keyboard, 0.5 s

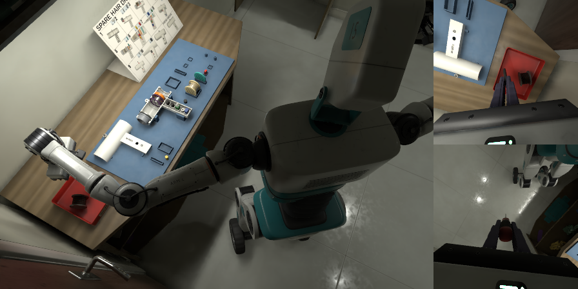R 597 801 712, 0 100 0, -100 -1 1, 29. L -479 954 348, 1 100 1, 2 1 -100, 5. Base. Camera 1091, 0 90 44, 100 0 0

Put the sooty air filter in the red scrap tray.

R> x29 L> a5 f25 s8 x5
